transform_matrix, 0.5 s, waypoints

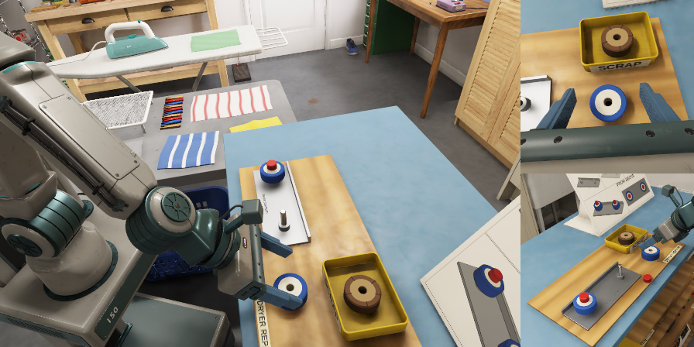R 558 -12 953, 65 24 -72, 35 -94 0, 82. Camera 642 -294 1419, -27 71 -65, 96 27 -10
matrix: 0.675 0.351 0.649 0.558 0.254 -0.937 0.242 -0.012 0.693 0.002 -0.721 0.953; gripper: 0.082

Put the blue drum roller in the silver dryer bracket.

matrix: 0.676 0.353 0.646 0.559 0.254 -0.936 0.245 -0.012 0.691 -0.002 -0.722 0.945; gripper: 0.085
